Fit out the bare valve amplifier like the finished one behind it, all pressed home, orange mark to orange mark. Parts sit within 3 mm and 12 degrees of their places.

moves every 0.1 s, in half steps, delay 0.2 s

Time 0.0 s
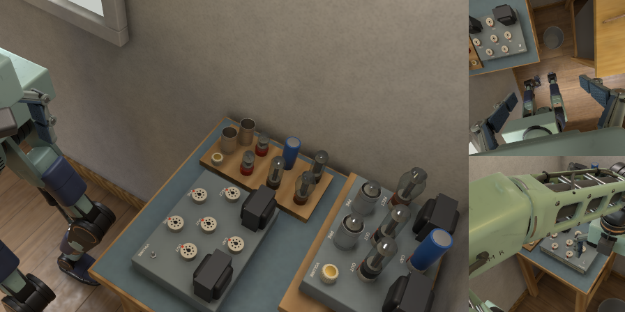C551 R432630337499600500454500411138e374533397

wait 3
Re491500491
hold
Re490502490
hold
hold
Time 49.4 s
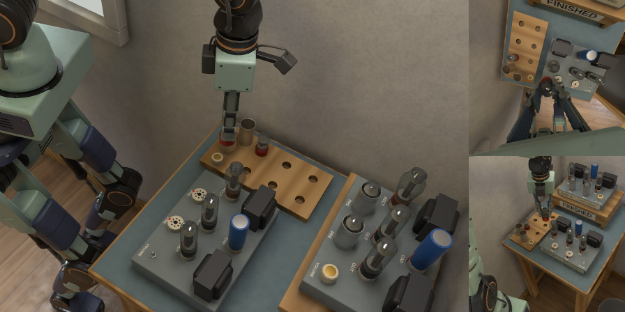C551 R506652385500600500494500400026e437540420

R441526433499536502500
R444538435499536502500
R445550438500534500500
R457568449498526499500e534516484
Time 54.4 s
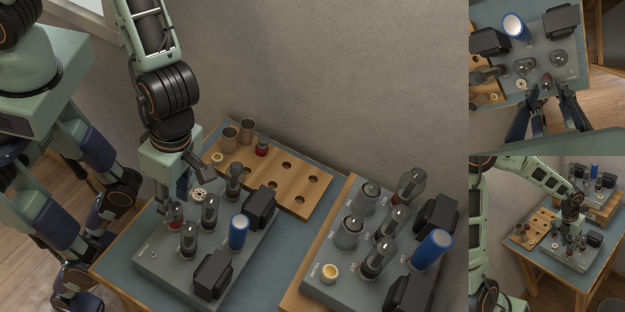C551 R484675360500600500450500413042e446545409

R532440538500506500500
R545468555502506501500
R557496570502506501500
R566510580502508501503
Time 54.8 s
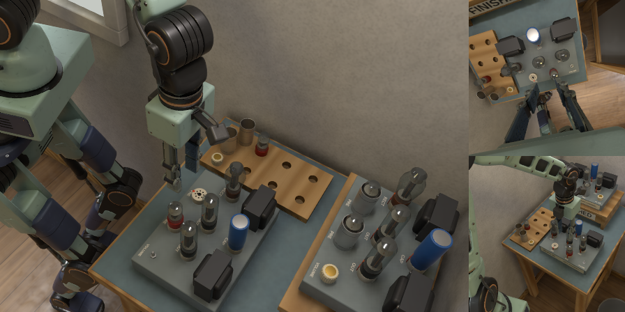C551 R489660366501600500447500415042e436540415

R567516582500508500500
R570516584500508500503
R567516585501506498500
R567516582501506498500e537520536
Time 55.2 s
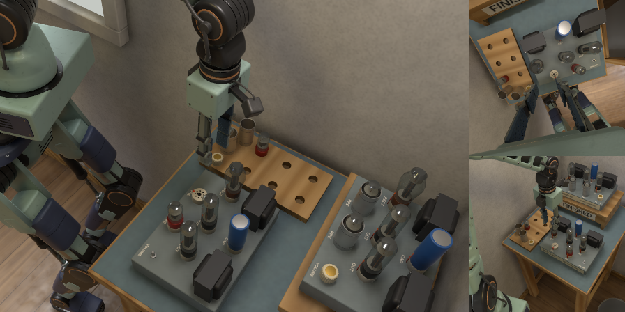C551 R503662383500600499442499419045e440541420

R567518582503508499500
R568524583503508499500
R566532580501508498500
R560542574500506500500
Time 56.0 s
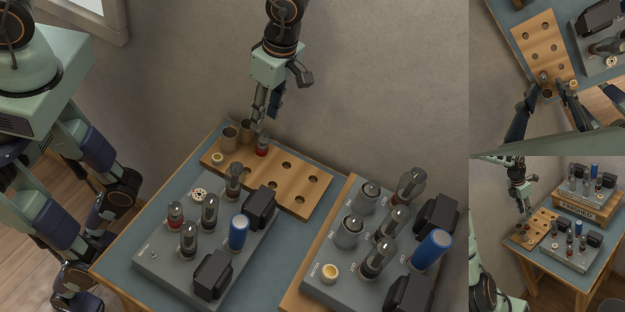C551 R529676415499600500434499425045e460554435

R500518500
hold
hold
hold
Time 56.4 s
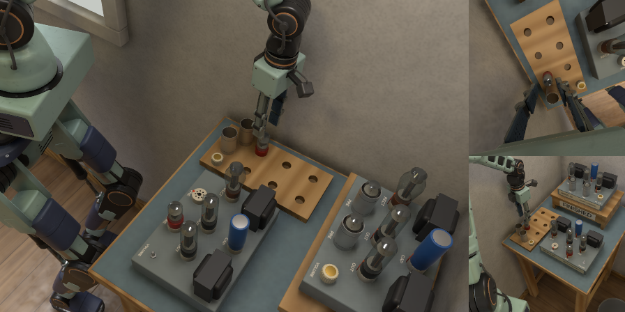C551 R531683417500600500434500425045e464558436

R500506500
R499516497
R499530497
R499540497
R499546497
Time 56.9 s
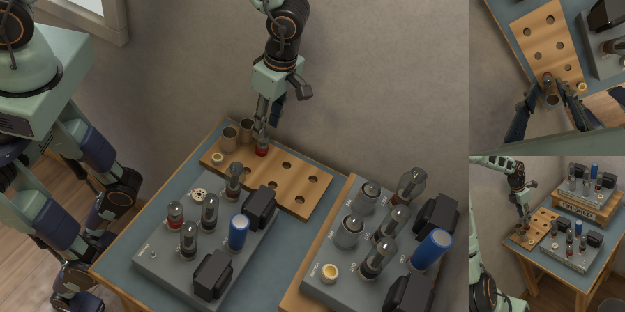C551 R531685417500600500434500425045e465559436

R498544499
R500532500
R500520500
R500508500
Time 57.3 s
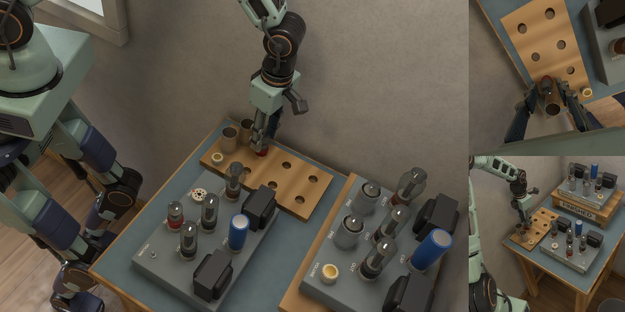C551 R530694417499600500434500425045e469563436

hold
hold
R500500500500500500460
R500500500500500500460
R500500500500500500460
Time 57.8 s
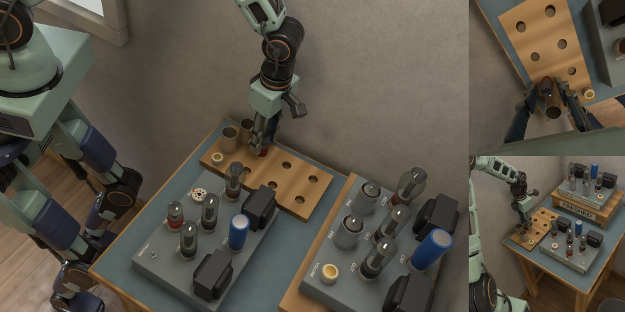C551 R530696417500600500434500425045e471564436

R500500500500500500463
hold
hold
hold
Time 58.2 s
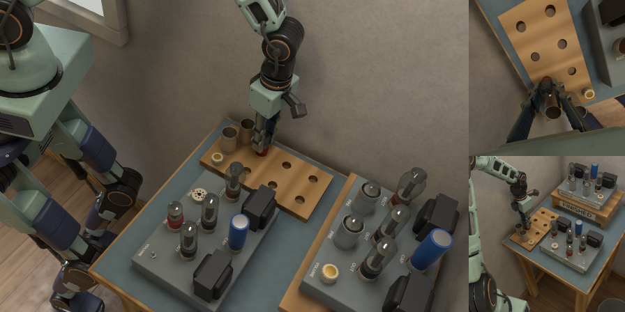C551 R530696417500600500434500425027e471564436

hold
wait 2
R500488500
R501472498
R496448495500498500500
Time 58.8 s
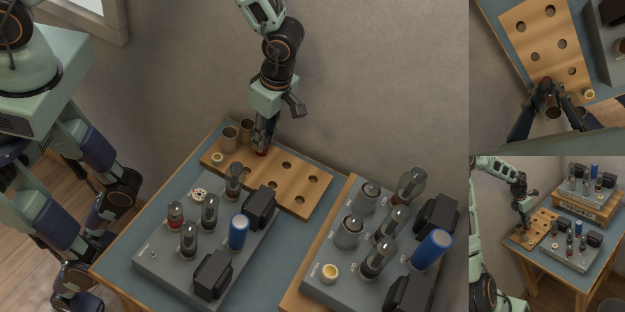C551 R530696417500600500434500425026e471564436

R491430491500494500500
R477418476500486500500
R464420462500478500500e446450482
R451432448500474500500
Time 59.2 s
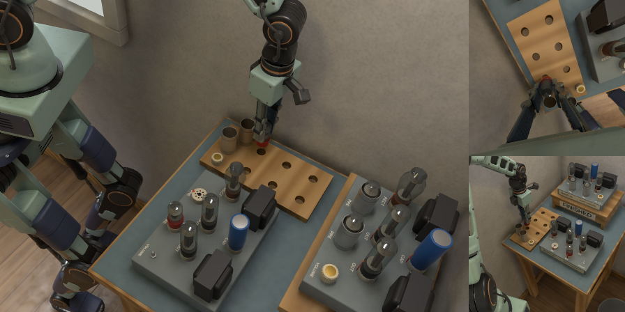C551 R529684415500600500437500422026e465559435

R442442439499470502500
R438456429499470502500
R437466429499470502500
R434474429499470502500
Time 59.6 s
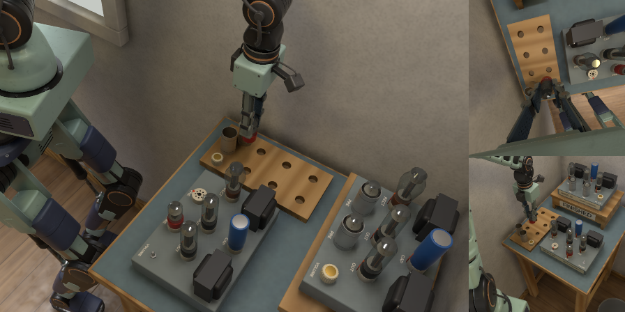C551 R518669403501600500454501411026e453548429

R433480427499470502500
R433492427499472502500
R437508431499474502500
R452528446497482501500
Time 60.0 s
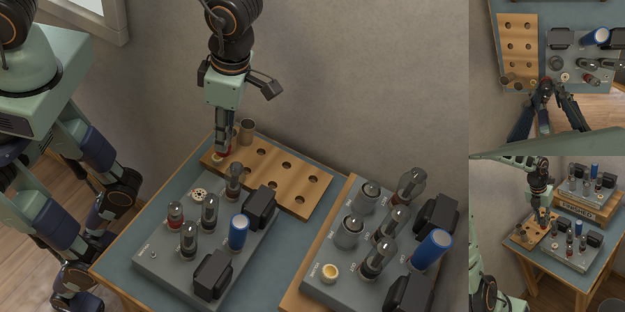C551 R504664388501600501475501403026e442542421

R471544466497490501500
R486544483
R496532495500498500500
R498516499
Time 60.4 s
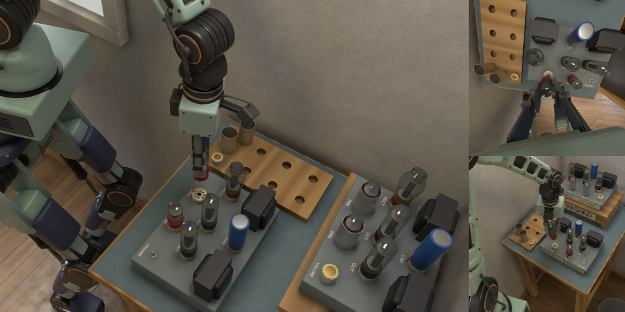C551 R495671378500600500487500401026e441541416

hold
hold
hold
hold
R503512499500504500500
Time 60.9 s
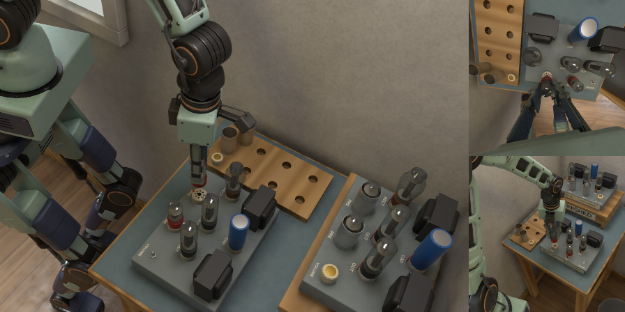C551 R494674377500600500487500401026e443543415

R502526496500508500500
R501532498
R500530500
R500524500
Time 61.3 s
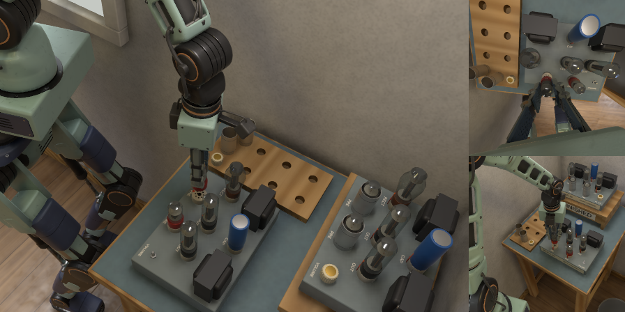C551 R495678377500600500484500401026e446544414

R500520500
R500518500
R500518500
R500518500
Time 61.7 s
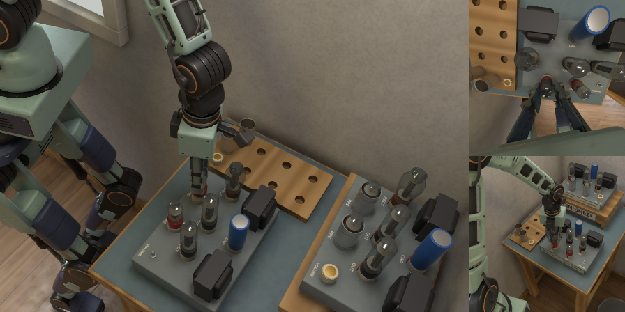C551 R495683377500600500484500401026e449546413

R500518500
R500526500
R500534500
R500536500
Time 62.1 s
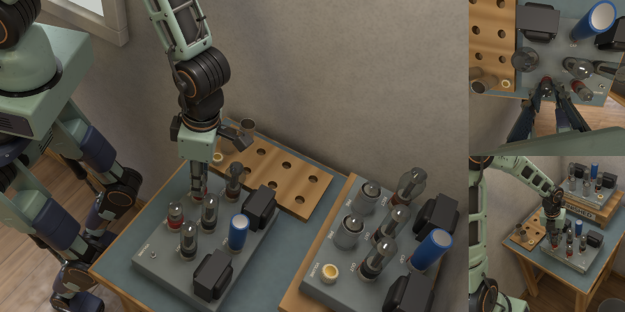C551 R495685377500600500484500401026e451547412

R500534500
R499516502
R497498501
R497494501
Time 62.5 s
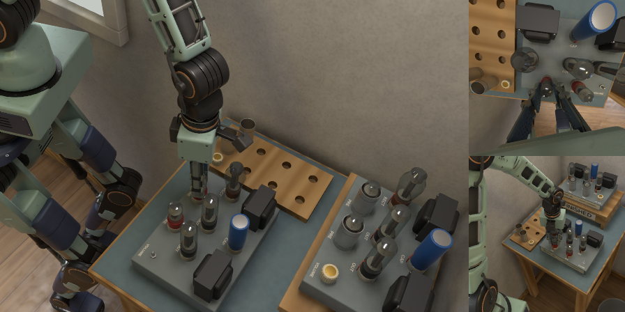C551 R495685377501600500484500401026e452547412

hold
hold
R500500500500500500500
hold
hold
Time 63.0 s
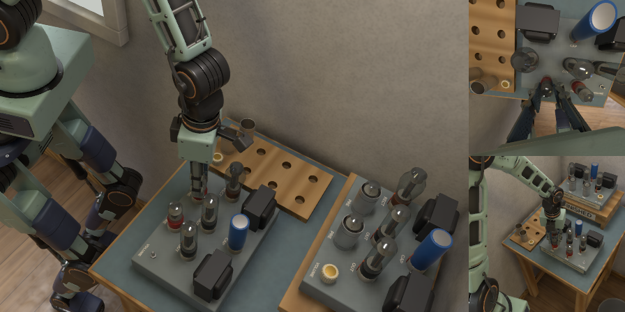C551 R495685377501600500484500401026e451547412

hold
R499500502500500500516
hold
hold
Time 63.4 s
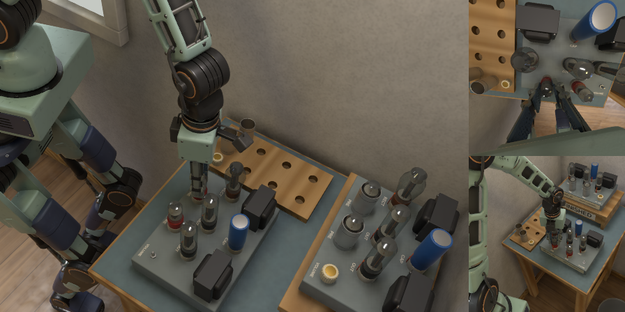C551 R495685377501600500484500401026e451547412

hold
hold
hold
R498484499499500502500
R498466499
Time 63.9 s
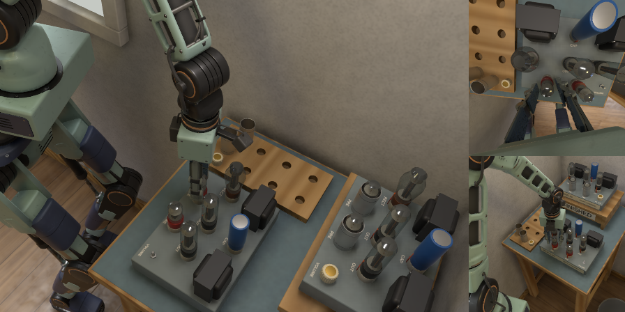C551 R495685377501600500484500401043e451547412

R500442500
R501428503
R506432515
R511448529500498500503
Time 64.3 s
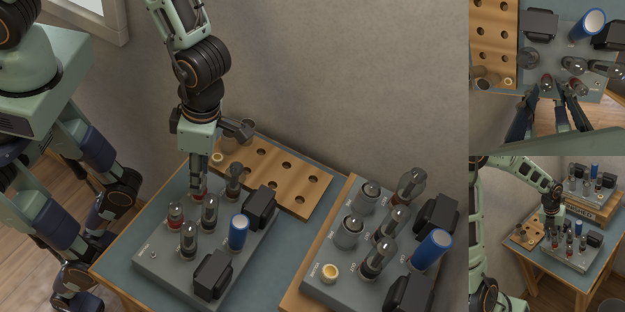C551 R495678377500600500484500401043e446544414

R519482549
R525510566502496501508
R533526582
R535532590500498500503
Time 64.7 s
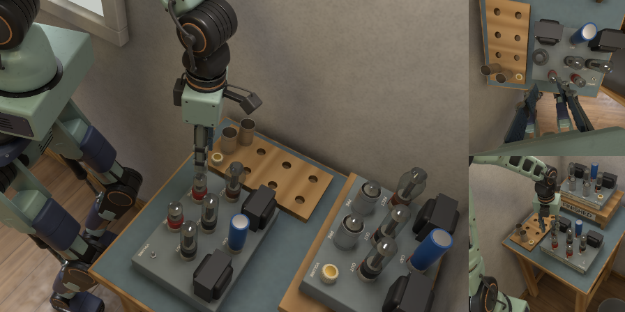C551 R497667383501600500485500401046e439540418

R536534595500496500500
R534534592
R532538584
R528540570501498498500
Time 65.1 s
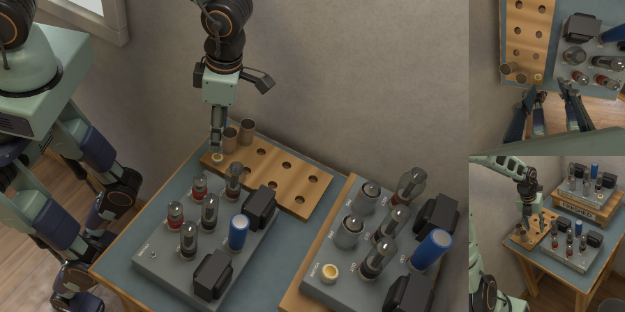C551 R504674402500600499487499401054e444543424

R517534544
R507528520
R502514505
hold
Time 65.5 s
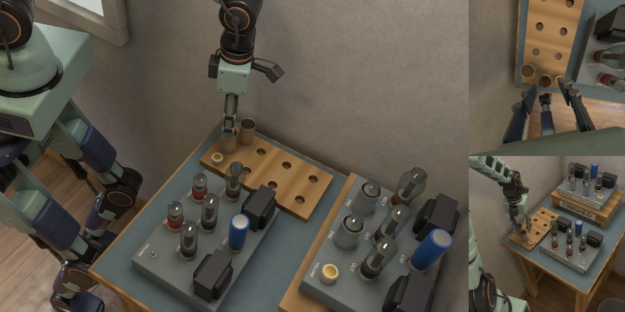C551 R510682417500600499489499401054e451547430

hold
hold
R501510498
R501522498
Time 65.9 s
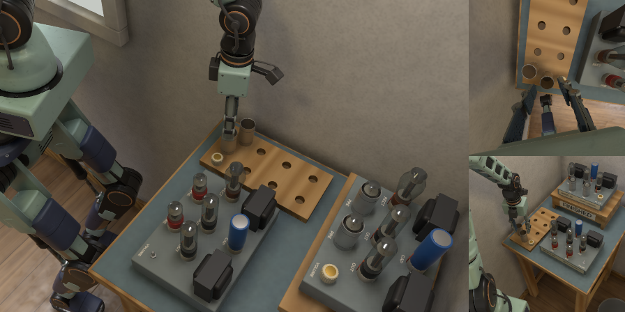C551 R510684417500600500489500401054e452548430

R501540498
R501550498e532526504
R500544500e529524505
R500528500
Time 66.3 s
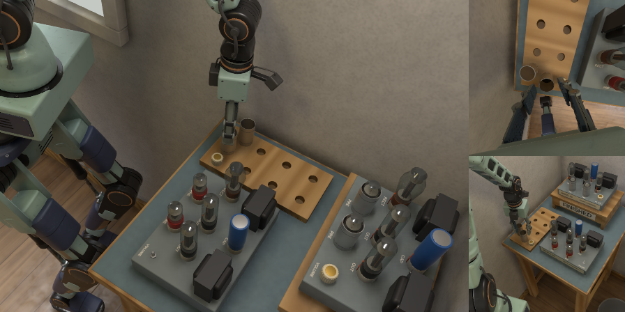C551 R510688417500600500489500401054e456550430

R500512500
hold
hold
R500500500500500500460
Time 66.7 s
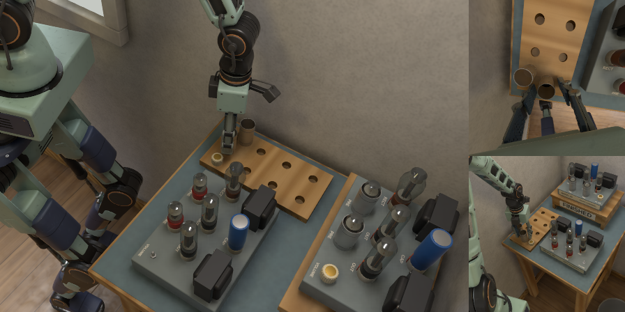C551 R510695417500600500489500401054e460553430

R500500500500500500460
R500500500500500500460
R500500500500500500460
R500500500500500500490
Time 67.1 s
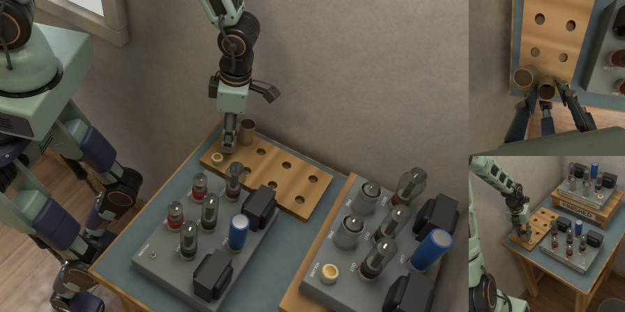C551 R510695417500600500489500401038e460553430

R500500500500500500490
R500500500500500500490
hold
hold
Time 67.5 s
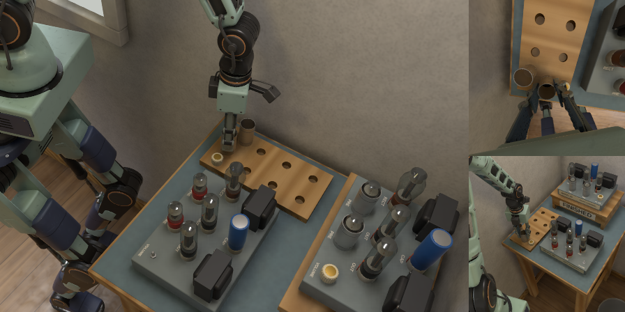C551 R510695417500600500489500401035e460553430

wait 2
R500486500
R498468499
R497440494
R495418488
R488406475502502501500
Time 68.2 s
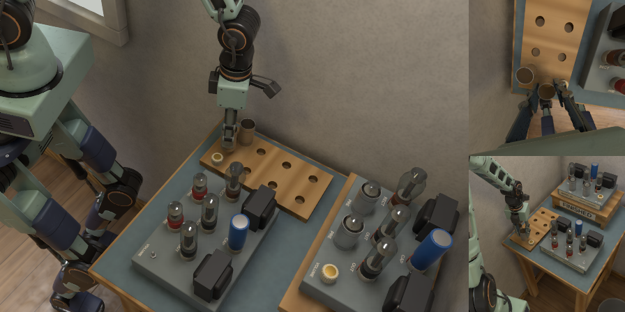C551 R510690417500600500489500401035e458552430

R481406460501504503500
R472418439499504502500
R465432423499504502500
R458448411500504500500
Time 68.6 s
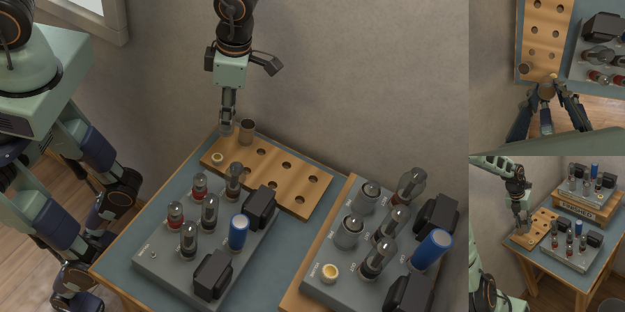C551 R507671410500600500487500401035e445543427

R458462406500504500500
R458468406499504502500
R456468405
R456468402497504501500
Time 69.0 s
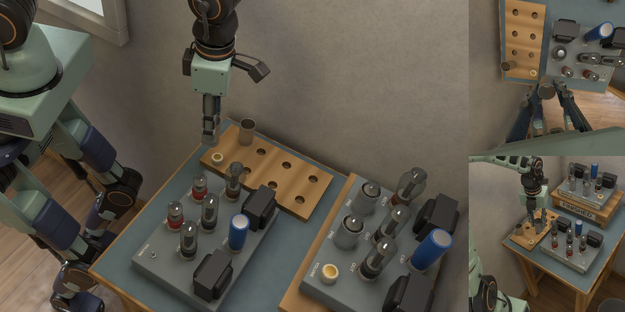C551 R498660391501600501484501401035e434538421

R456472402
R460490412499504502500
R462512420
R474546440
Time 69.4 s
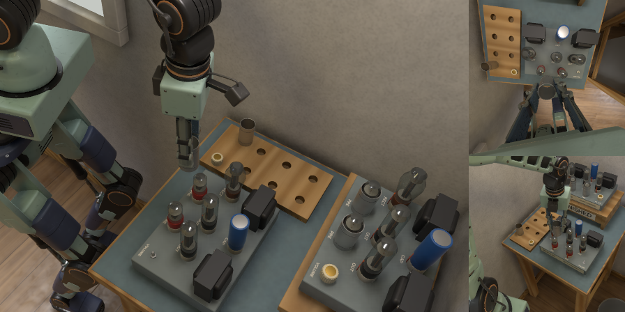C551 R489654371500600500482500402035e429537416

R487572465
R496590486e556524485
R500588496
R500568500
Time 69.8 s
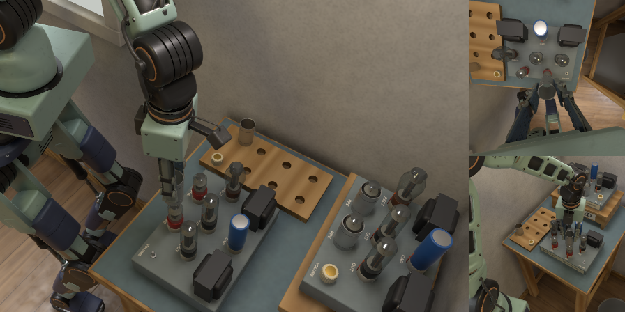C551 R484665360499600501481500402035e436540411

R500542500
R499518502
hold
hold
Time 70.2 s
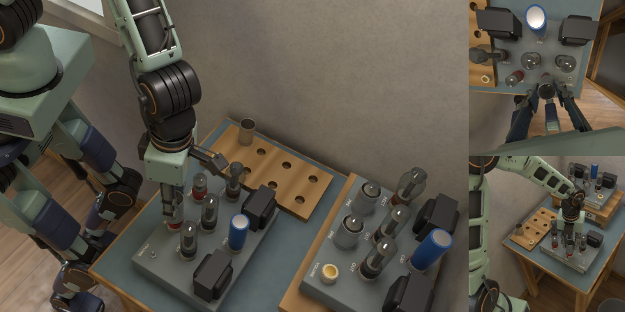C551 R484678359499600500481500402035e445545408

hold
R502500501
R502504501
R504508502
R502510501
R500510500
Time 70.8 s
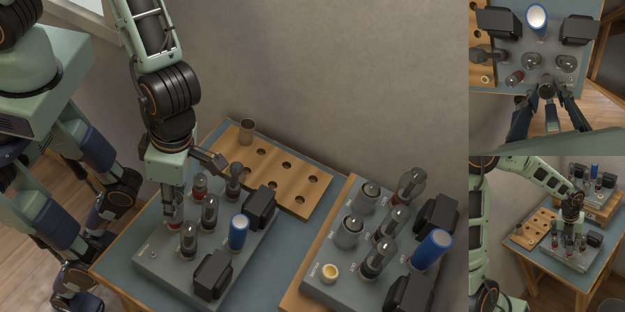C551 R484678360500600500481500402035e446545408

R500510500
R500512500
R500512500
R500512500
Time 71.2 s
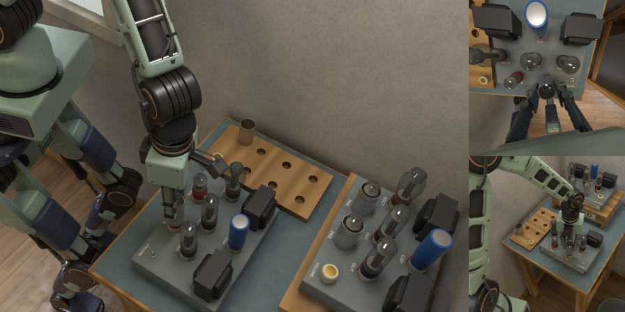C551 R484680360499600500481500402035e447546407

R500510500
R500510500
R500512500
R500512500
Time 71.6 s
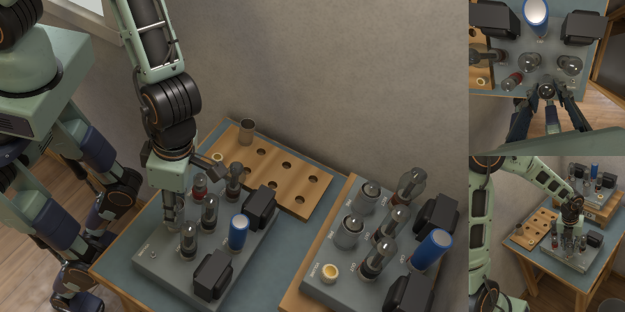C551 R484683360499600500481500402035e449547406

R500512500
R500510500
R500512500
R500512500
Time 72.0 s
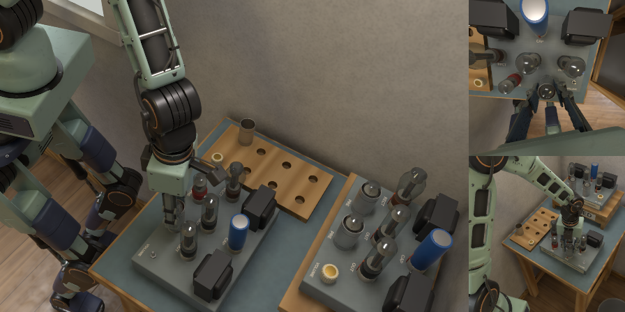C551 R484685360499600500481500402035e450548405

R500510500
R500510500
R500512500
R500516500
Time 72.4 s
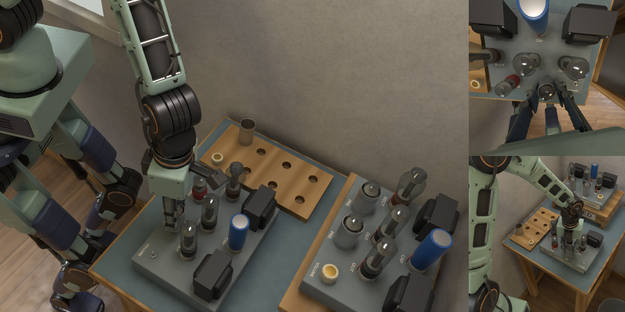C551 R484688360499600500481500402035e451549404

R500500500
R500500500500500500500
hold
hold
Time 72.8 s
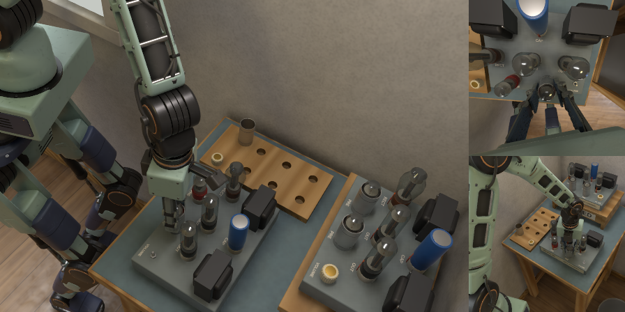C551 R484688360500600500481500402035e451549404

hold
hold
R500500500500500500515
hold
hold
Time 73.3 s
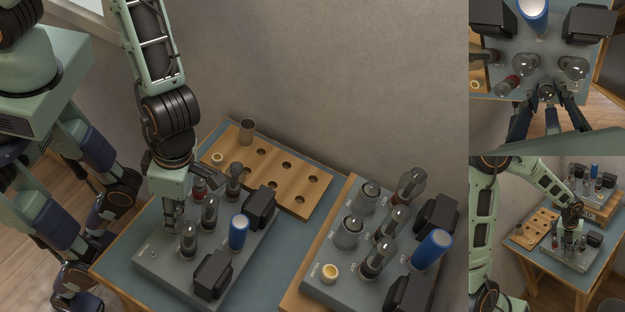C551 R484688360500600500481500402035e451549404

hold
hold
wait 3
R500488500
R500470500
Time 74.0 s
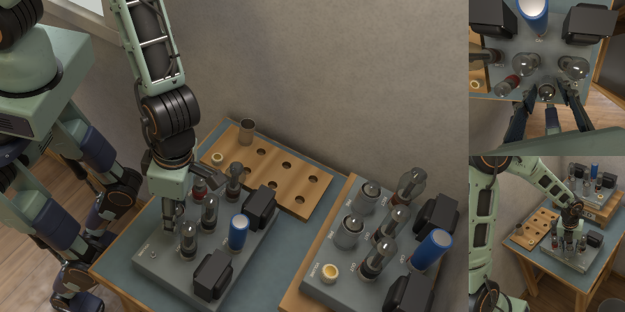C551 R484688360500600500481500402050e451549404

R499442502500502500500
R501420503500504500500
R503406506500506500500
R507404516500510500500
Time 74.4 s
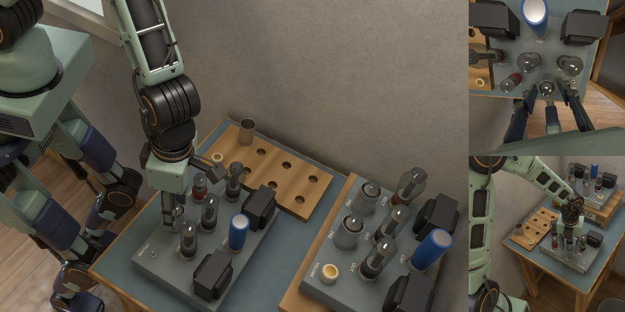C551 R484681360500600500480500402050e447546406

R517426532500510500500
R528458549501510503500
R540490568501510503500
R549516582502512501503
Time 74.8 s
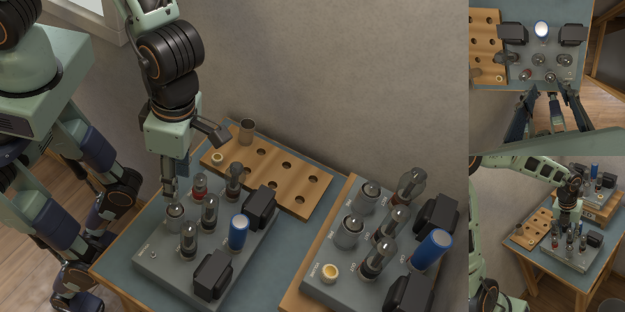C551 R486663364501600500474500403050e435540413

R551528590500514500500
R550530592501514498500
R550530592501512498500
R552530592503512499500
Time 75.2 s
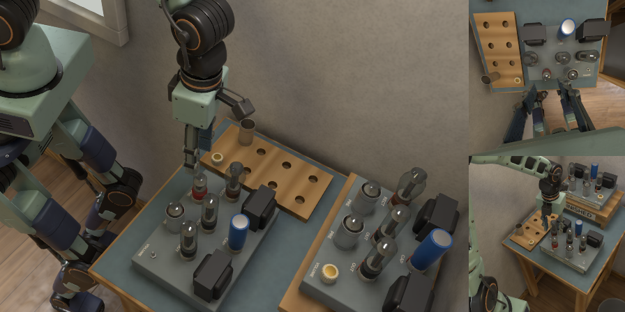C551 R496664380499600499465499406053e438540418

R553530591503512499500e540520540
R552530592501514498500e539522545
R551530590500512500500
R550534587500510500500
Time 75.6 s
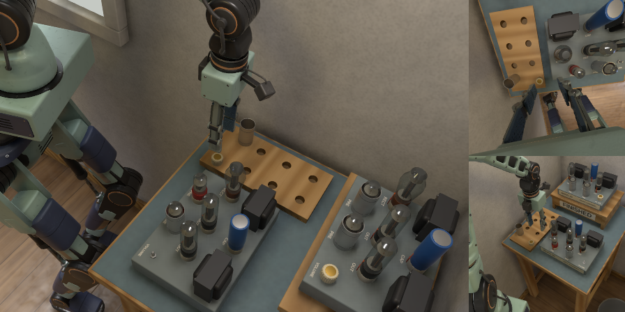C551 R507671400500600500456500410053e445543426

R547538581501508498500
R540538572501506498500
R525532546
R513526523
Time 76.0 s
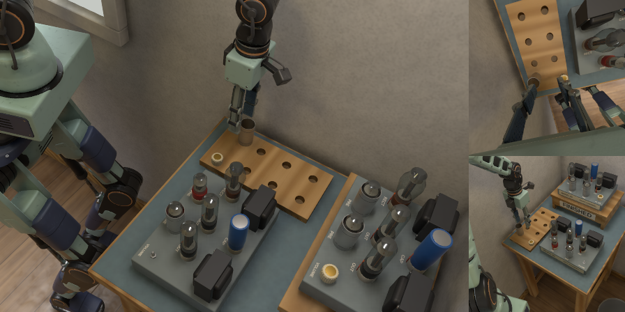C551 R517678418499600499449499414053e454549435

R503514506
hold
hold
hold
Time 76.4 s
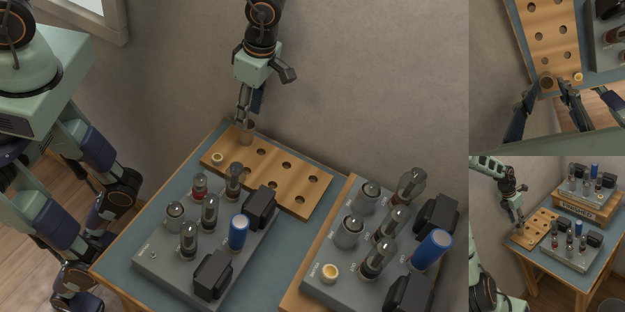C551 R521684425500600499448499414053e458553438

R499508497
R501522498
R501540498
R501548498
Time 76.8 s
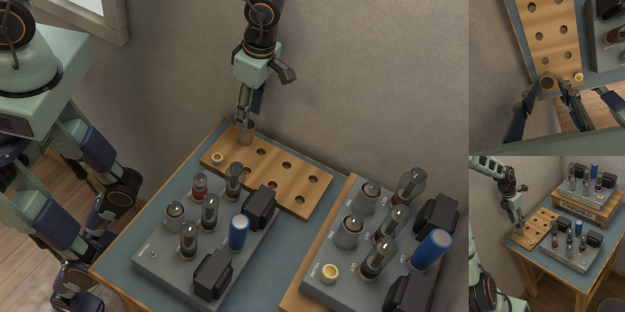C551 R521684425500600500448500414053e458553438

R498542499
R500528500
R500512500
R500504500
